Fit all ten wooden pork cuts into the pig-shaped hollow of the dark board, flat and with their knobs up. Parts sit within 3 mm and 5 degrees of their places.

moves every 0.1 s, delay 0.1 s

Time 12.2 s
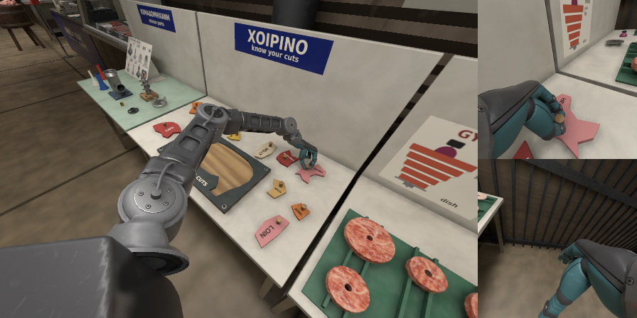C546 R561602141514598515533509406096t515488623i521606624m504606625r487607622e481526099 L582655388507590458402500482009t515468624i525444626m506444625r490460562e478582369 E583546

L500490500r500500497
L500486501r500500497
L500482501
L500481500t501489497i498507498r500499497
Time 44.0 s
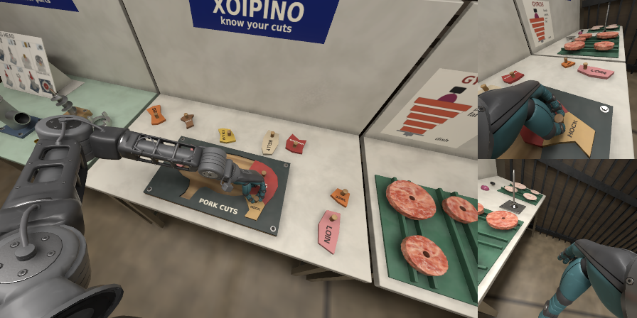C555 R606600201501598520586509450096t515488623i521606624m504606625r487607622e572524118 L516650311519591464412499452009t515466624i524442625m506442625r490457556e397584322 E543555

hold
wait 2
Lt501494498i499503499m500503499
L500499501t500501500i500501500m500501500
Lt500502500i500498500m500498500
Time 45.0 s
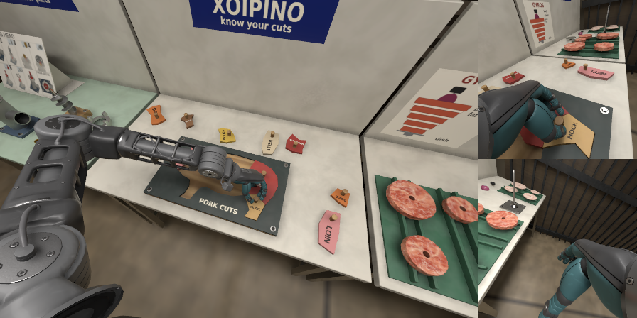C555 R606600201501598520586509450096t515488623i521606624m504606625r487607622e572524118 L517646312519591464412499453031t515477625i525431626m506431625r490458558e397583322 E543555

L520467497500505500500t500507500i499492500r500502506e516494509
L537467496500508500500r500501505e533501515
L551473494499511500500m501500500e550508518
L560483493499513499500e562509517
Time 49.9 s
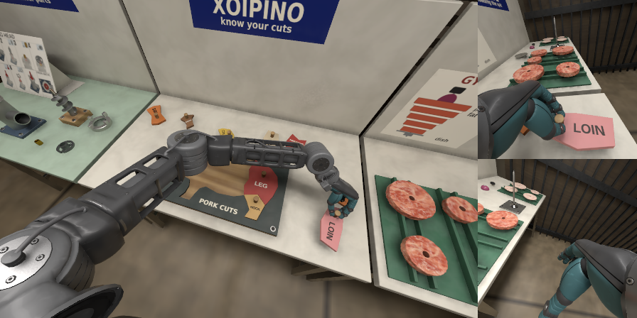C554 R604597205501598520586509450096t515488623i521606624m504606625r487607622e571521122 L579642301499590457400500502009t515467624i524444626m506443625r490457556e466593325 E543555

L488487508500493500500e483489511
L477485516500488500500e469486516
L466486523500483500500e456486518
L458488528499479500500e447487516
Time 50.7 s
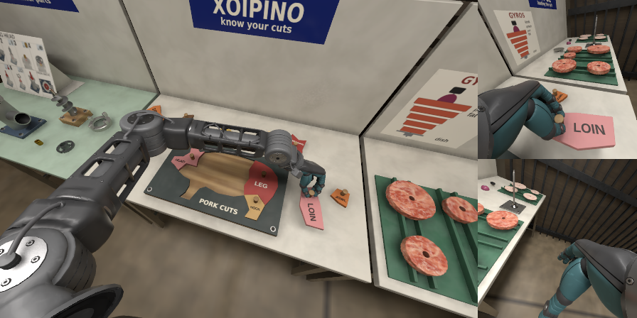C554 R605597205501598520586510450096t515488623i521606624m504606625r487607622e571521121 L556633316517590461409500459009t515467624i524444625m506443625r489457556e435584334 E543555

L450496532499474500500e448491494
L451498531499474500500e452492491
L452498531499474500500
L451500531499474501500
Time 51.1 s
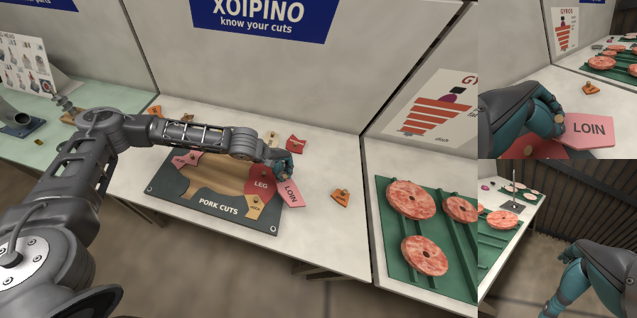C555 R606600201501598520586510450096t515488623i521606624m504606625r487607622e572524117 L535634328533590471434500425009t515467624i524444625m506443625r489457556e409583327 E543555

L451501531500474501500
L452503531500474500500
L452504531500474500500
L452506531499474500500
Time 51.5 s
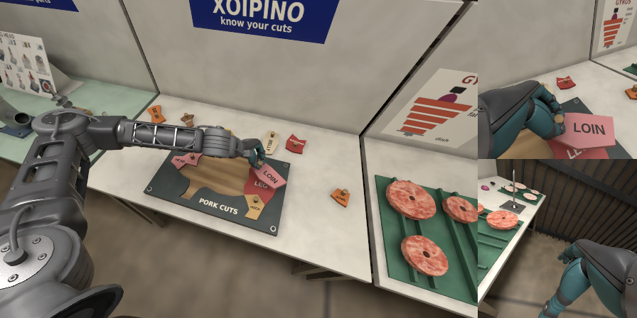C555 R606600201501598520586509450096t515488623i521606624m504606625r487607622e572524118 L518634340540590483462499408009t515467624i524444625m506443625r489457556e397580322 E543555

L453508530499475500500
L459511527500478500500
L466513523500481500500
L475515517500486500500
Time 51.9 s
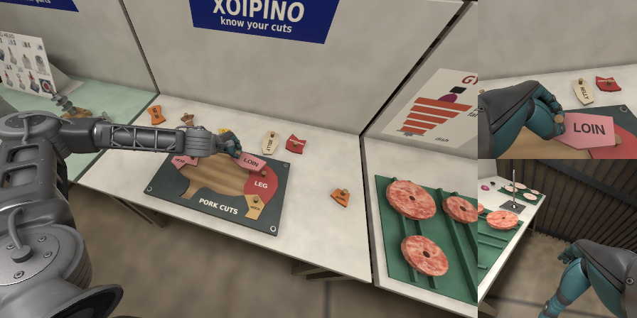C555 R606600201501598520586509450096t515488623i521606624m504606625r487607622e572524118 L498638353544590497496499400009t515467624i524444625m506443625r489457556e387576316 E543555

L483515511500490500500
L490513506500495501500
L496509503500498501500
L499505501
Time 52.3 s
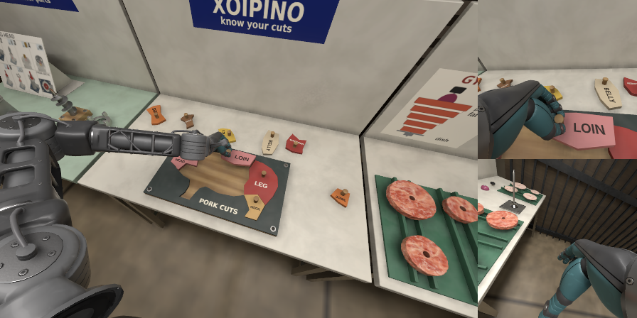C555 R606600201501598520586509450096t515488623i521606624m504606625r487607622e572524118 L490644359544590504512498401009t515467624i524444625m506443625r489457556e385576315 E543555

hold
hold
hold
L500503500499500501500
L500506500499501502500
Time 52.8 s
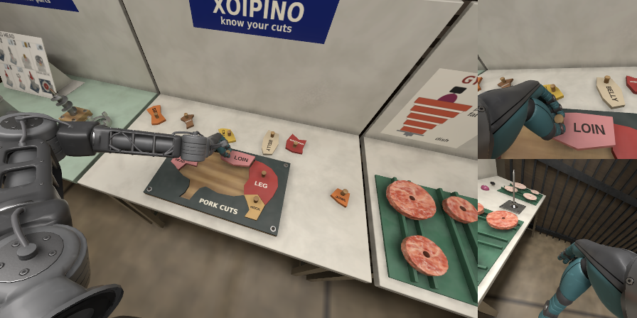C555 R606600201501598520586509450096t515488623i521606624m504606625r487607622e572524118 L490645359543590504513499401009t515467624i524444625m506443625r489457556e386577315 E543555

L500506500499501502500
L500504500
L500506500
L500508500
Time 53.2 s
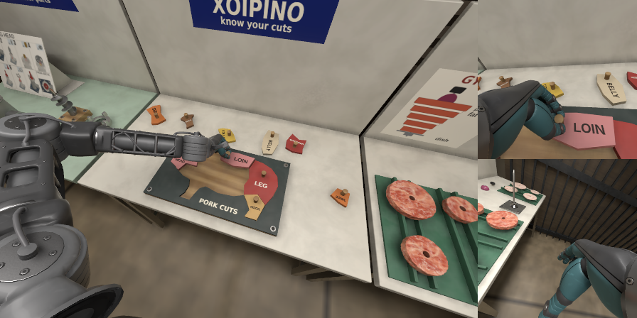C555 R606600201501598520586509450096t515488623i521606624m504606625r487607622e572524118 L490647359541591503512497401009t515467624i524444625m506443625r489457556e386577316 E543555

L500507500
L500505501
hold
L501501501
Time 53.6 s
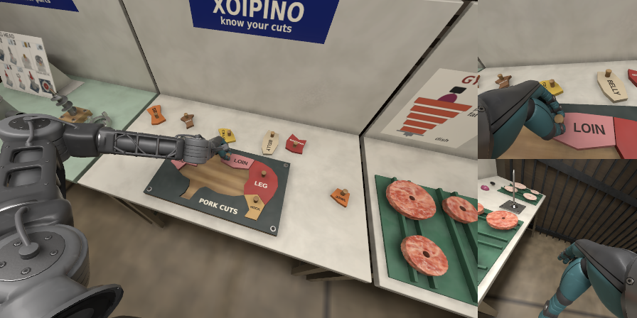C555 R606600201501598520586509450096t515488623i521606624m504606625r487607622e572524118 L490650359541591503512497401009t515467624i524444625m506443625r489457556e387578316 E543555

hold
L501501501
hold
hold
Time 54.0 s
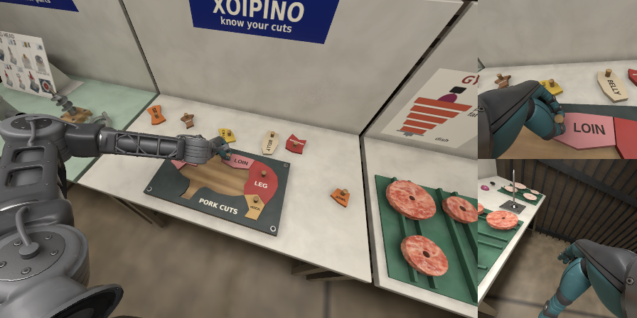C555 R606600201501598520586509450096t515488623i521606624m504606625r487607622e572524118 L490651359541591503512498401009t515467624i524444625m506443625r489457556e387579316 E543555

hold
L500500500t501493498i499503499m500503499
L500499500t500501500i500501500m500501500
Lt500502500i500498500m500498500
L501497500t500504500i500496500m500495500
L501491501500501500500t500509500i500487500m500487500r500501502
L502483502500502501500t501518500i500479500m500480500r500501505
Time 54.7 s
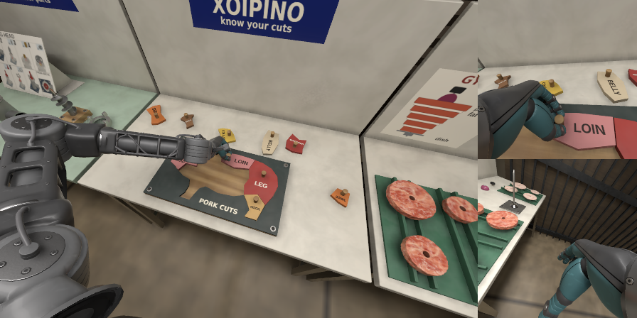C555 R606600201501598520586509450096t515488623i521606624m504606625r487607622e572524118 L490650359541591503512497401014t514470625i524442625m506441625r489457556e387578316 E543555

L507474506500506502500t500513500i500484500m500484500r500501506
L515467511501511503500t500506500m500491500r501501505
L525468519502517505500m500498500r501501505e513497510
L532473524504522506500r501501504
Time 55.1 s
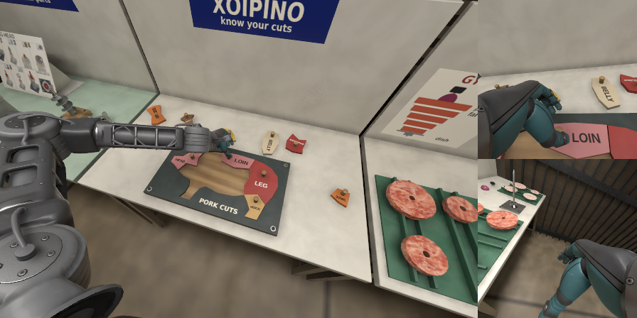C555 R606600201501598520586509450096t515488623i521606624m504606625r487607622e572524118 L493640362539592500503498400047t515485625i524423626m506423625r489459562e388577317 E543555

L535481525508525506500r500501503
L534490524510525505500
L533495523512524505500
L533498523513523504500
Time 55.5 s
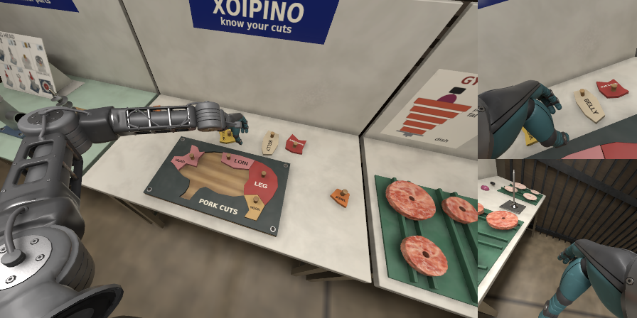C554 R604597205501598520586509450096t515488623i521606624m504606625r487607622e571521122 L504629375530595497470507405046t515484625i524423626m506423625r490460566e395575325 E543555

L533501523515522504500
L532504522515522504500
L532507522515522506500e531504510
L533509524512522508500e537502510
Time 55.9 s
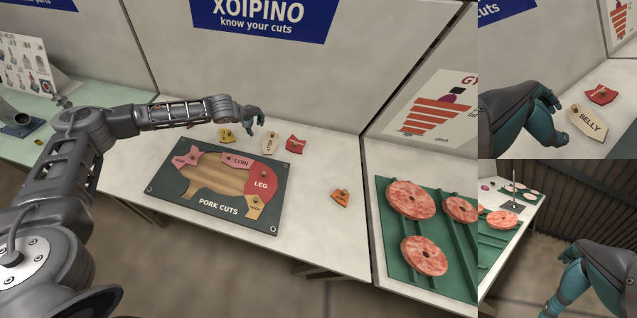C554 R604597205501598520586509450096t515488623i521606624m504606625r487607622e571521122 L518629385524597507440521423046t515484625i524423626m506423625r490460566e406578330 E543555

L533512525506522511500e549501511
L531514524500521514500e558499509
L526513520496517513500
L519513514494513511500
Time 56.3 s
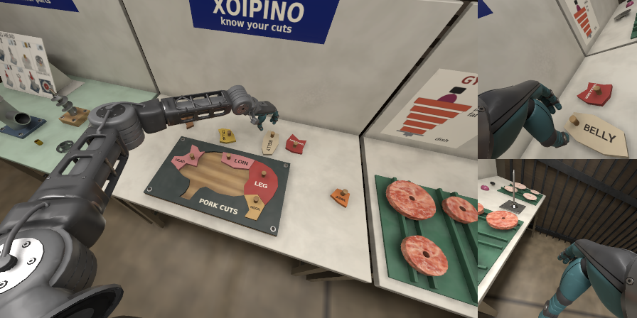C555 R606600201501598520586509450096t515488623i521606624m504606625r487607622e572524118 L534638392512599510416516448046t515484625i524423626m506423625r490460566e428582331 E543555

L511514509494508508500
L506513505496505506500
L502508503498502503500
hold
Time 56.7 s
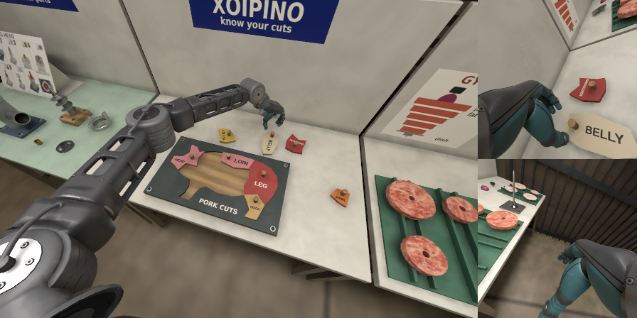C555 R606600201501598520586509450096t515488623i521606624m504606625r487607622e572524118 L539643396500600500408500460046t515484625i524423626m506423625r490460566e448584330 E543555

hold
hold
L501508498t500495500i500505500m500505500
L502516496
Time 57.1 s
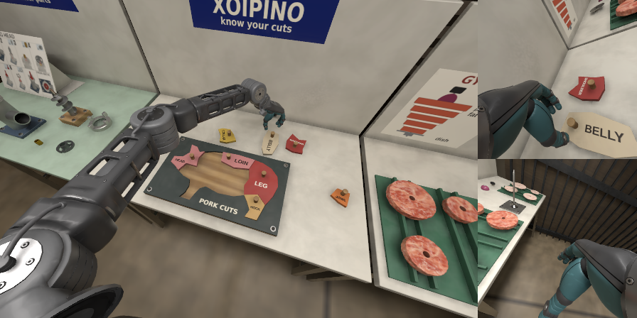C555 R606600201501598520586509450096t515488623i521606624m504606625r487607622e572524118 L539644396500600500408500460046t515484625i524423626m506423625r490460566e448584330 E543555

L502521494t500494500i500506500m500505500
L502519495t500495500i500506500m500505500
L501516496t500495500i500506500m500505500
L501511497t500495500i500506500m500505500
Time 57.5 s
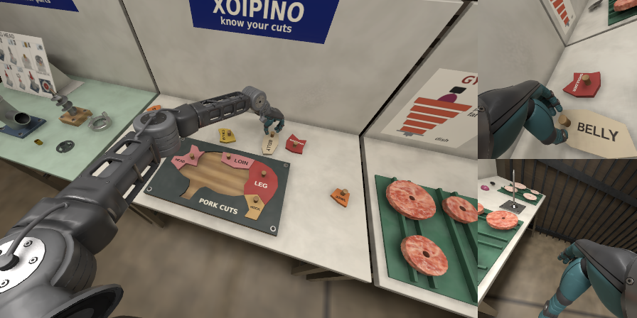C555 R606600201501598520586509450096t515488623i521606624m504606625r487607622e572524118 L540651394500600500408500460034t515478625i524429626m506428625r490460566e449587330 E543555

L501506498t500495500i500506500m500505500
L501503499t500494500i500506500m500505500
Lt500494500i500506500m500505500
Lt500495500i500506500m500505500
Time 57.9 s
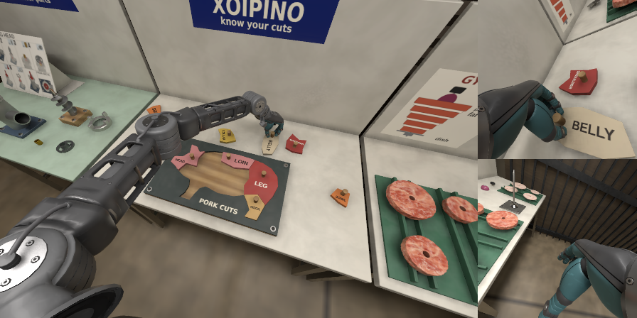C555 R606600201501598520586509450096t515488623i521606624m504606625r487607622e572524118 L540654393500600500408500460021t515472625i524437626m506435625r490460566e449589329 E543555

Lt500494500i500506500m500505500
Lt500494500i500506500m500505500
Lt500499500i499501500m500505500
Lt500497499i499502499m500501500
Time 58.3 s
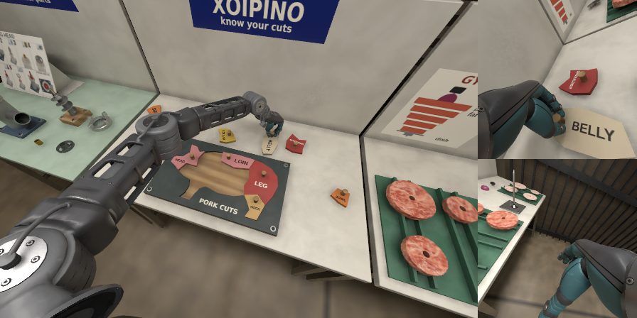C555 R606600201501598520586509450096t515488623i521606624m504606625r487607622e572524118 L540654393500600500408500460010t515467625i525442626m506441626r490460566e449589329 E543555

Lt501492497i499505498m500502498
Lt501486496i499508498m500504498r500500497
Lm500504498
Lt501489497r500500497
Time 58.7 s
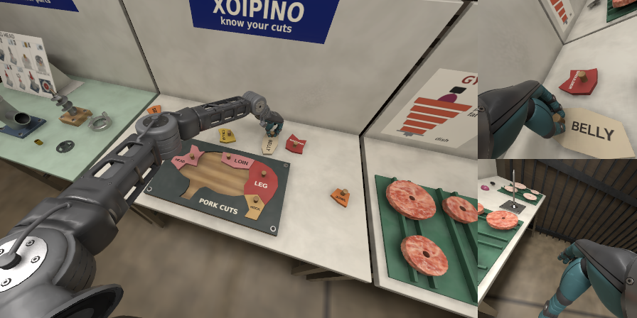C555 R606600201501598520586509450096t515488623i521606624m504606625r487607622e572524118 L540654393500600500408500460008t515466625i525443626m506441625r490460565e449589329 E543555

Lm499505498r500500497
L500499500t502489497
L500497500
L500494500r500499497
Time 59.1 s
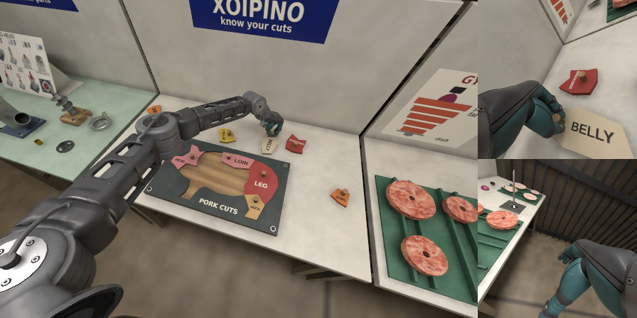C555 R606600201501598520586509450096t515488623i521606624m504606625r487607622e572524118 L540654393500600500408500460007t514465625i525444626m506441625r490460561e449589329 E543555

L500490500
L500486500
L500482500r500499498
L500481501t502488496i498507497r500499498
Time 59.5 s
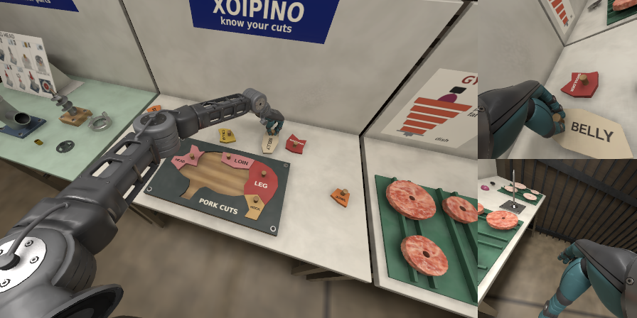C555 R606600201501598520586509450096t515488623i521606624m504606625r487607622e572524118 L540650393500600500408500460007t514465625i525444626m506442625r490459558e448587330 E543555

L500487500t502486496m500506498
L500496500t503485495i498508497m500506497r500499499
hold
hold
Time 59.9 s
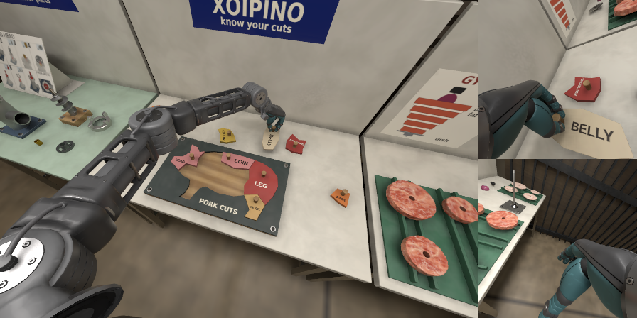C555 R606600201501598520586509450096t515488623i521606624m504606625r487607622e572524118 L540645393500600500408500460007t514465625i525444626m506442625r490458556e447585330 E543555

hold
hold
L496493496500497500500e490492503
L491486490499493500500
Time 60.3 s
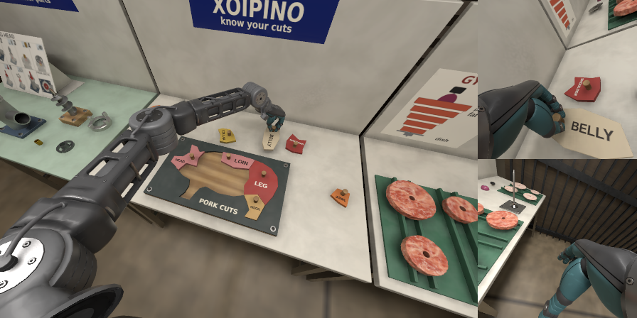C555 R606600201501598520586509450096t515488623i521606624m504606625r487607622e572524118 L540645393500600500409500459007t515464625i525444626m506441625r490457556e447585330 E543555

L482483483499488500500
L475486476499483500500
L470488469499478500500
L467490465498475499500
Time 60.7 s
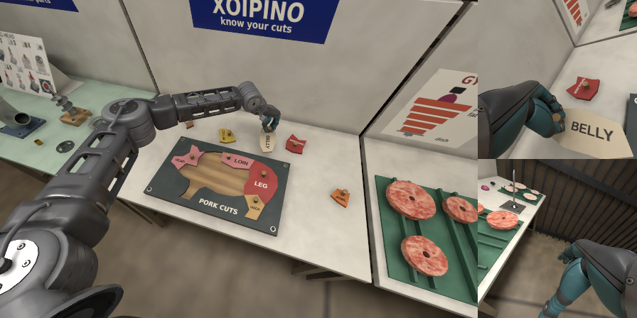C555 R606600201501598520586509450096t515488623i521606624m504606625r487607622e572524118 L532639385500600500418500442007t515464625i525444626m506442625r490457556e433580332 E543555

L466492463498473499500
L466493463498473499500e463491493
L466495462498474499500
L466497463498474499500
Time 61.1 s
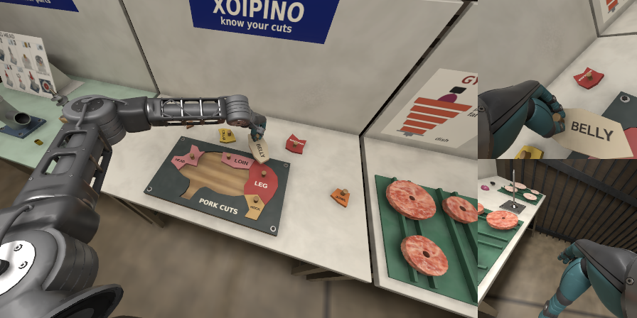C555 R606600201501598520586509450096t515488623i521606624m504606625r487607622e572524118 L518636369503600499446500416007t515464625i525444626m506442625r490457556e416576330 E543555

L465499463498473499500
L465500463498473499500
L465502463498473500500
L465504463498473500500t502486495i497509496
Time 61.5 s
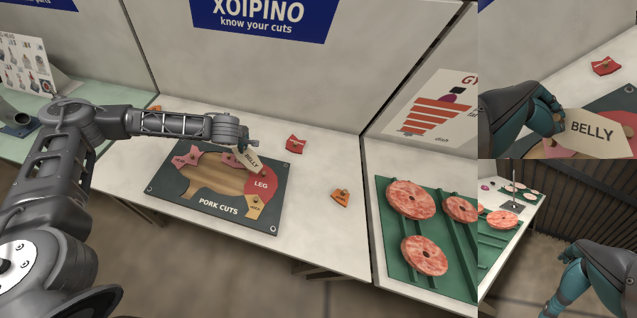C555 R606600201501598520586509450096t515488623i521606624m504606625r487607622e572524118 L503635354506600498482500402007t515464625i525444626m506442625r490457556e405576326 E543555

L465506463499474499500
L466509463499474499500
L469512467499476500500e496502498
L475514472499480500500e499503499
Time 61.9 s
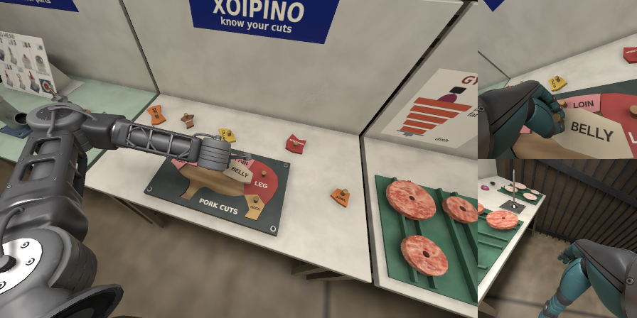C555 R606600201501598520586509450096t515488623i521606624m504606625r487607622e572524118 L489638339508600501519499402007t514465624i524444626m506442625r490457556e399577324 E543555

L481516479499485500500e500502500
L486518485499490501500e502503501
L493515492499494501500e502506501
L497510497e502506500
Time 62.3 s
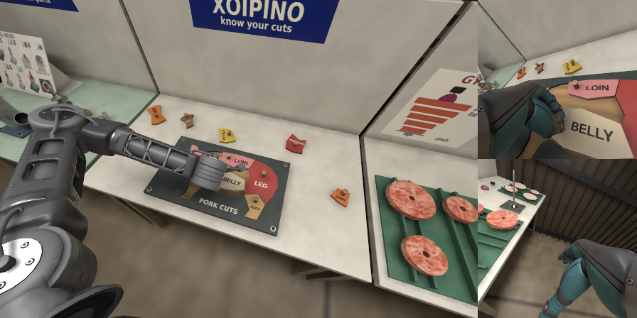C555 R606600201501598520586509450096t515488623i521606624m504606625r487607622e572524118 L481644331508600502538499407007t514465624i524444626m506442625r490457556e399578323 E543555

L500505499e501500501
L500502500e500498501
hold
hold
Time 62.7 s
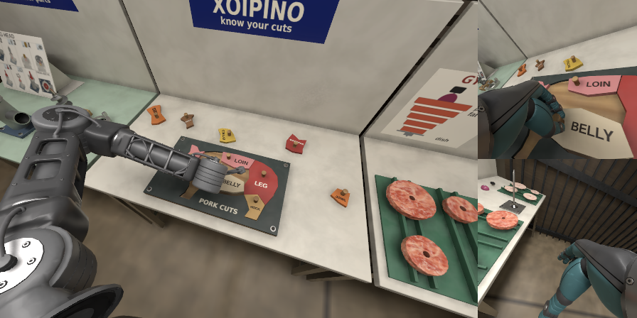C555 R606600201501598520586509450096t515488623i521606624m504606625r487607622e572524118 L481646331508600501539498408007t514465624i524444626m506442625r490457556e400578324 E543555

L500501500499499501500
L499503501499499502500
L499504501
L499504500
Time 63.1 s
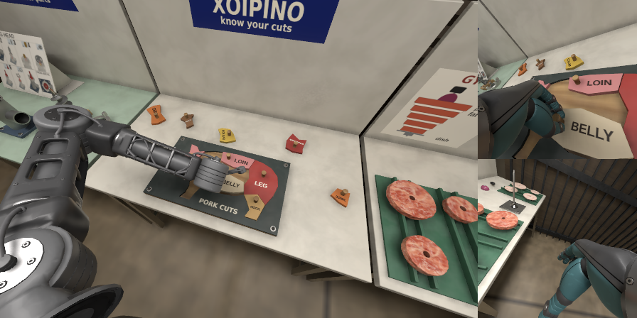C555 R606599201501598520586509450096t515488623i521606624m504606625r487607622e572524118 L480647331506600500540498408007t514465624i524444626m506442625r490457556e400579324 E543555

L500506500
L500508500
L500507500
L500505500
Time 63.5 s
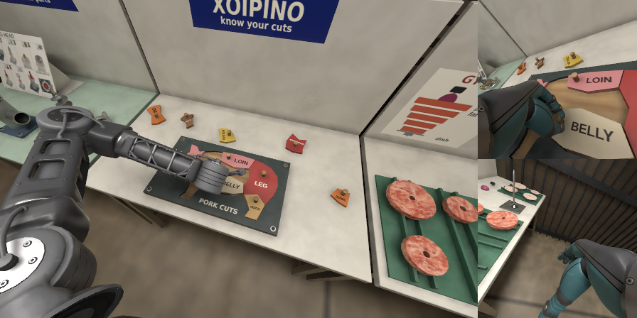C555 R606600201501598520586509450096t515488623i521606624m504606625r487607622e572524118 L480650331506600500540498408007t514465624i524444626m506442625r490457556e401579324 E543555

L500503499
L501501498
L501500498
hold
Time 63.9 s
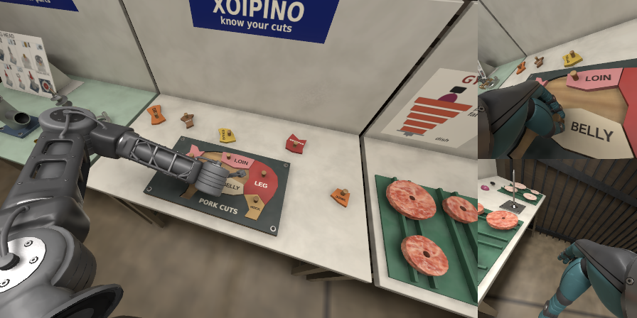C555 R606600201501598520586509450096t515488623i521606624m504606625r487607622e572524118 L481651330506600500540498408007t514465624i524444626m506442625r490457556e401580324 E543555

L500500499
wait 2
L500500500
Lt502489497i498506498m500505498
Lt501496499i499502499m500502499
L500499500t500501500i500499500m500499500
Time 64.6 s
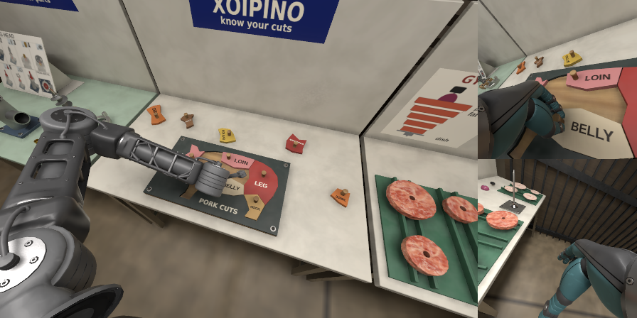C555 R606600201501598520586509450096t515488623i521606624m504606625r487607622e572524118 L481651330506600500540498408007t514465625i524444626m506442625r490457556e401580324 E543555

Lt500503500i500497500m500497500
L500497500t500505500i500495500m500495500
L499491501t501516499i502481499m500482500r500502504
L498483503500499500500t501517499i500480499m500482500r500501505
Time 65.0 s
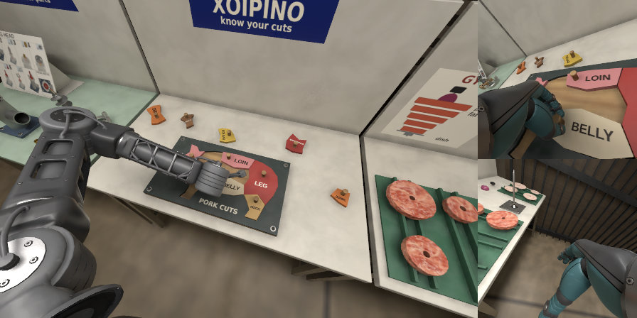C555 R606600201501598520586509450096t515488623i521606624m504606625r487607622e572524118 L480649330506600500540498408021t514472625i524437626m506435625r490458557e401580324 E543555

L492474509500496499500t501513500i499485500m500488500r500501505
L485468516501493498500t500505500i499495500r500501506
L473466527502490497500m501500500r500501505
L464470536502486497500
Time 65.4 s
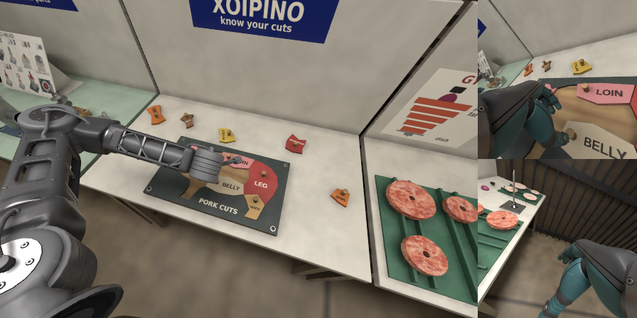C555 R606600201501598520586509450096t515488623i521606624m504606625r487607622e572524118 L476639335508600502546498411046t515484624i524422625m506423625r490460563e396577322 E543555

L459477542503484496500
L457483544504483496500r500500501
L456489545504482496500
L456493546505482496500
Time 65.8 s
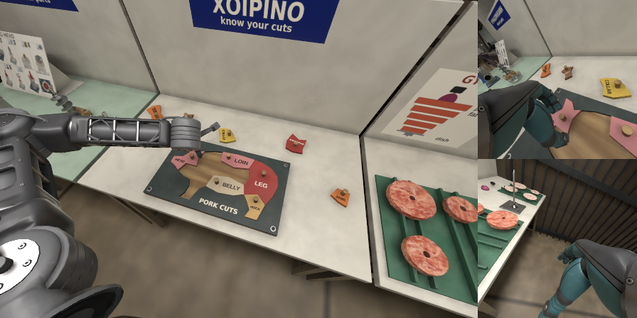C555 R606600201501598520586509450096t515488623i521606624m504606625r487607622e572524117 L459629353512599508565498424046t515484624i524423625m507423625r490460566e382572312 E543555

L456497546505482496500
L456499546505482497500
L456502545505482497500
L456503545506482497500
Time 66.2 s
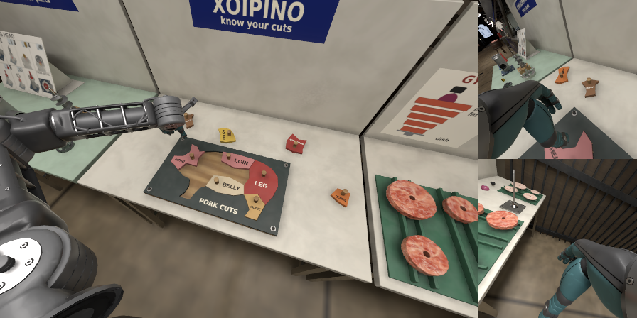C555 R606600201501598520586509450096t515488623i521606624m504606625r487607622e572524118 L441628372514597518583498444046t515484624i524423625m507423625r490460566e375570306 E543555

L456505545506482498500
L457507545506482499500
L458510545507482499500
L458512545507483499500
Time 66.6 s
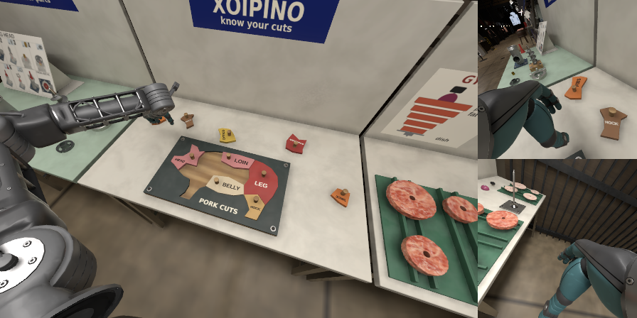C555 R606600201501598520586509450096t515488623i521606624m504606625r487607622e572524118 L422631392511595529594499467046t515484624i524423625m507423625r490460566e376570306 E543555

L458515544506483499500
L460517543506483500500
L467519537506485500500
L474519529504489500500e519507516
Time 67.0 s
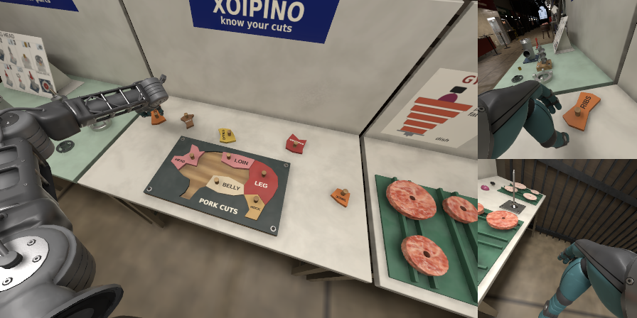C555 R606600201501598520586509450096t515488623i521606624m504606625r487607622e572524118 L404637411504592539600500491046t515484624i524423625m507423625r490460566e382573312 E543555

L483519518503493500500e515505512
L492516510502496501500e511503508
L498510504
L500503501
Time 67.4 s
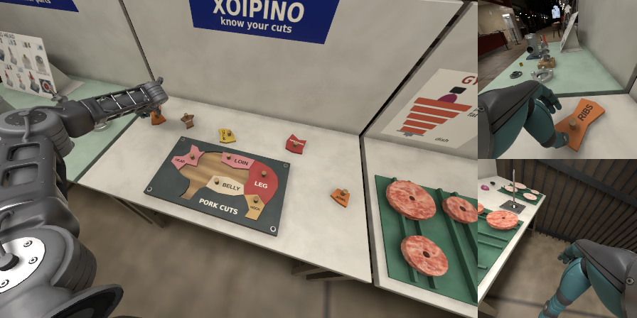C555 R606600201501598520586509450096t515488623i521606624m504606625r487607622e572524118 L398645418499591542600500501046t515484624i524423625m507423625r490460566e389576318 E543555

L500501500
hold
L500501501t500495500i500505500m500505500
L500507505
L500513510t500495500i500505500
